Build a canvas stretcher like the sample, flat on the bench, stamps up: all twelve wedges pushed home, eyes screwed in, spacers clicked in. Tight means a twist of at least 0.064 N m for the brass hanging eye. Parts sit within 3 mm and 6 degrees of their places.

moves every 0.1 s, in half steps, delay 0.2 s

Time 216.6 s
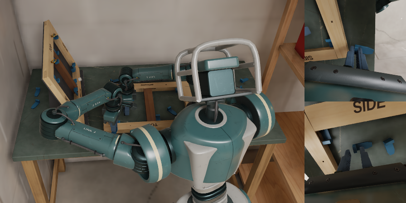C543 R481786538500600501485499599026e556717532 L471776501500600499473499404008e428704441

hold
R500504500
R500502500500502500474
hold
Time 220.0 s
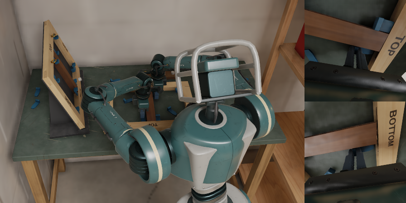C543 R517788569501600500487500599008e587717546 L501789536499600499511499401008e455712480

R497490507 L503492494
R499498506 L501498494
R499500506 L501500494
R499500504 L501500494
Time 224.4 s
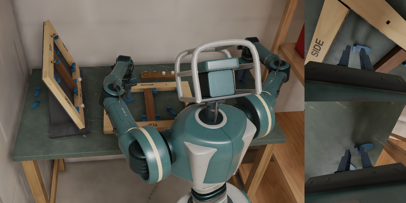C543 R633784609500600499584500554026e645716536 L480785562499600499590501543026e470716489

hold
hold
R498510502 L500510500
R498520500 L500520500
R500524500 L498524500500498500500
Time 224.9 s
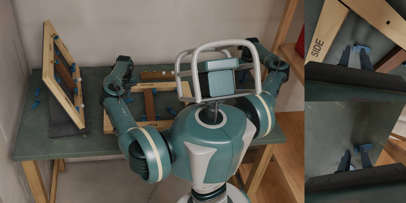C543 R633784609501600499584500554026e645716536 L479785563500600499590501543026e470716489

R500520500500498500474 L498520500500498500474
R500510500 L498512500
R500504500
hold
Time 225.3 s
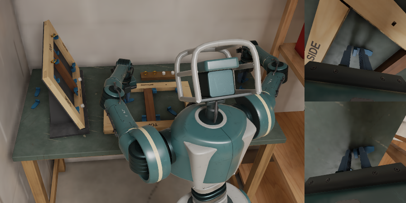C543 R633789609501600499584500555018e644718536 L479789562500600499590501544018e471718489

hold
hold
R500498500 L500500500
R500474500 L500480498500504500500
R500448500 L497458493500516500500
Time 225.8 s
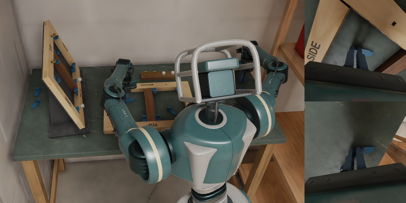C543 R633789609501600500584500555008e644718536 L479789562500600499590501544008e471718489

R498434500 L492454478500548500500
R500440500 L489466463500582500500
R500464500e500480498 L484478458500598500500
L482486456500602500500
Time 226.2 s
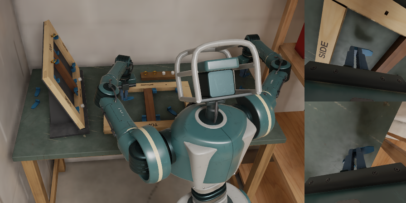C543 R633779609501600500584500555008e646715535 L478783560499600499596501527008e466713487

R500500500 L484492456498602500500
L484492456498602500500
L484490456498602500500
L484494456498600500500e464490464
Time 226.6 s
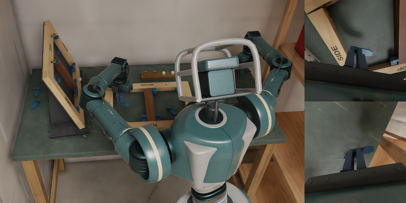C543 R633775609501600499584500555008e646712535 L474779549499600500583500444008e454709479

L485504460498592500500e470494468
L486516467498578500500
L492526480500548500500
L497532493500518500500
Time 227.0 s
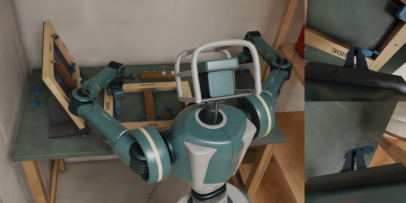C543 R633775609501600499584500555008e646713535 L471778541500600499532499405008e446708472

L500534500
L500532500
L500528500
L500524500
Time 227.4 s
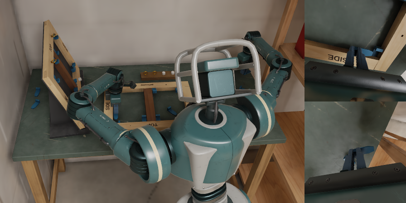C543 R633775609501600500584500555008e646713535 L470786539500600499511499401008e444711470

L500514500
L500506500
hold
hold
L500492498
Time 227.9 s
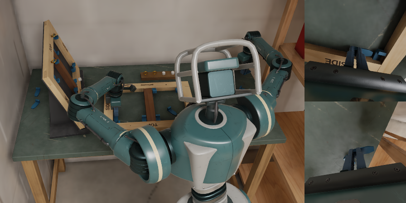C543 R633775609501600500584500555008e646713535 L470789538500600499511499401008e444713470

L498482498
L499478494
L501482486
L500490480
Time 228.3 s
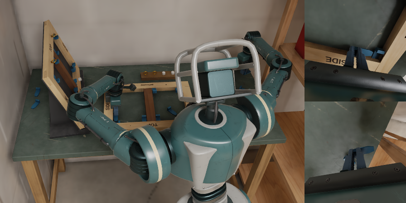C543 R633775609501600499584500555008e646713535 L470787538500600499511499401008e444712470

L500498478
L500500480
L499500484
L500500488
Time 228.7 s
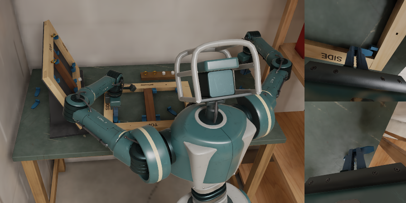C543 R633775609501600499584500555008e646713535 L470785534500600499511499401008e441711467

L502500492
L501500494
L501500494
hold
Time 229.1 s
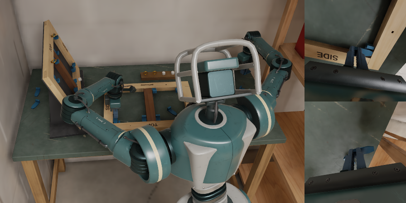C543 R633775609501600500584500555008e646713535 L470785531500600499511499401008e440710465

hold
hold
L502500490
L502500480
L502500480
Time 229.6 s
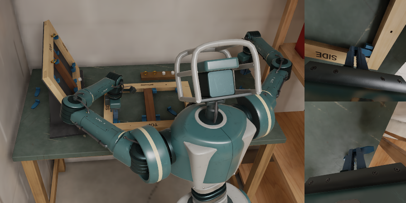C543 R633775609501600500584500555008e646713535 L470785531500600499511499401008e439710464

L501500486
L502500492
L501502496500500500510
L500500498500500500509
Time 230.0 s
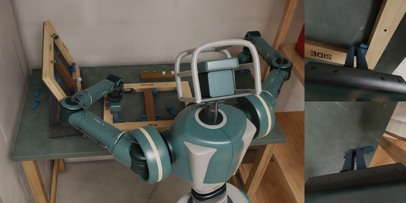C543 R633775609501600500584500555008e646713535 L470785527500600499511499401008e438710462

hold
hold
L500498502
L500484500
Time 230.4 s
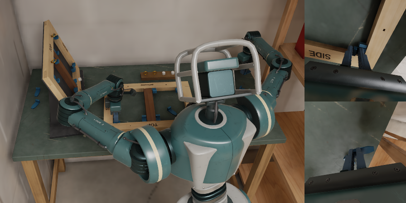C543 R633775609501600500584500555008e646713535 L471785526500600499511499401017e437710461

L500466500
L500460500
L500464500
L500478500e502486500
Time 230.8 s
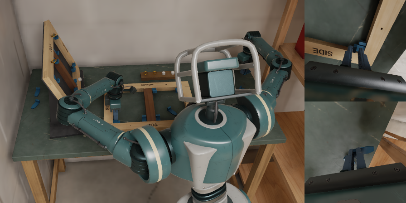C543 R633775609501600500584500555008e646713535 L470780526499600499511499401017e437708461

Le502490500
hold
hold
hold
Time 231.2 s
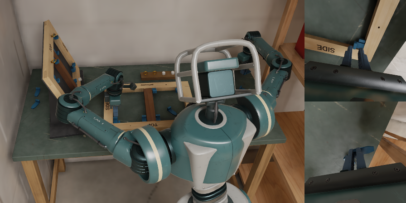C543 R633775609501600500584500555008e646713535 L470776527499600499511499401017e437705460

B497503497
B493509492
B488515486
B483520480
B479525476
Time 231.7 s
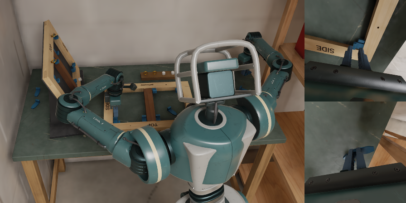C543 R634775607501600499584500554008e646713532 L471777526499600499510499400017e437705460

B476530472
B474533469
B472535467
B471535467
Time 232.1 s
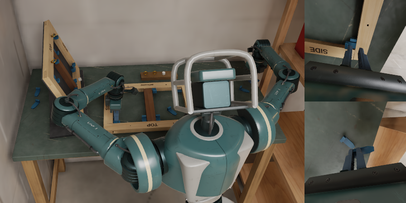C543 R641775588501600499588500548008e647713513 L472777519499600499503499400017e433705456

B472535467
B473534467
B474532470
B477528473
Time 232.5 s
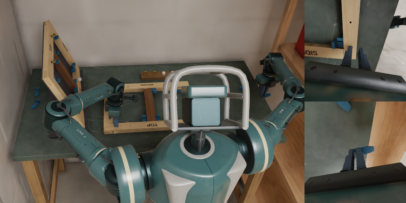C543 R647775564501600499592500540008e647713485 L473777510499600499494499400017e428705450

B480524477
B485519482
B489513487
B494507493
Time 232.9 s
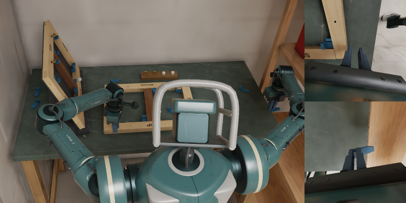C543 R651775537501600500595500530008e644713462 L473776501499600499484499401017e423705446

hold
hold
L476508495500512500509
L448512486500526500500
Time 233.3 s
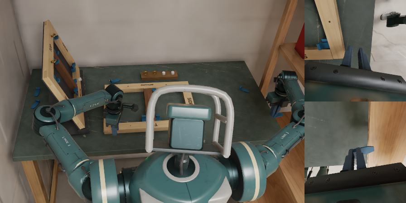C543 R652775530501600499596500528008e643713456 L472776498499600499482499402017e421705445

L424516481500536500500
L410518480500540500500
L410514480500538500500
L414508483500532500500
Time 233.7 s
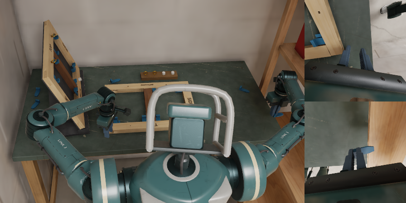C543 R652775531501600499596500528008e643713456 L465778497500600499469499405026e415707440

L418502484500526502500
L423500487500522502500
L429498488500518500500e480496468
L431496489500514500500
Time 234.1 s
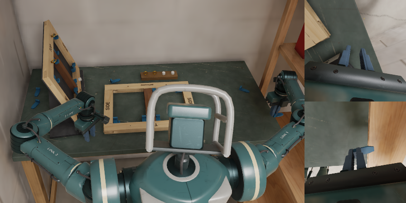C543 R652775530501600499596500528008e643713456 L443781492500600500443499418026e406709428

L434492491500512502500
L436492492500512502500
L436492492500512500500
L436492492500510500500
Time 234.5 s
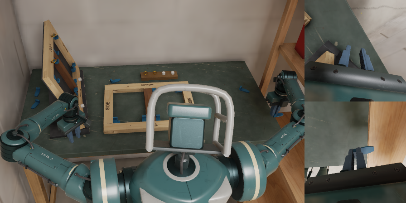C543 R652775530501600499596500528008e643713456 L429780490500600500434500425026e401709421

L436494492500510500500
L436494492500510500500
L436494492500510502500
L436492492500510502500
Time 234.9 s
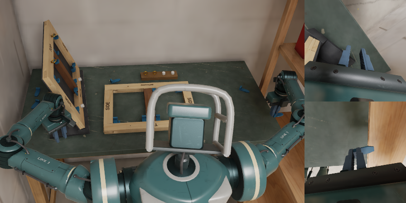C543 R652775530501600499596500528008e643713456 L413778488500600500427500432026e399709415

L437492490500512500500
L439494490500512500500
L436494492500510500500
L438492492500510500500
